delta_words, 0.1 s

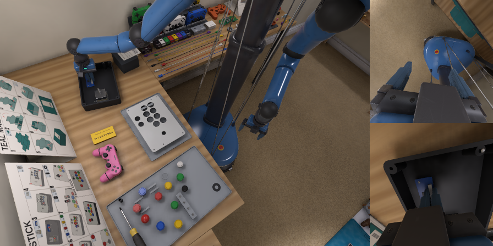R -448 925 757, 0 100 0, 95 0 32, 7. L 421 942 465, 0 100 0, -89 0 45, 94. Base. Camera 1734, 7 88 47, 100 -8 0

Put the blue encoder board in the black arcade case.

R right 1 down 3 tipaway 0 open 15 L right 0 B500500500
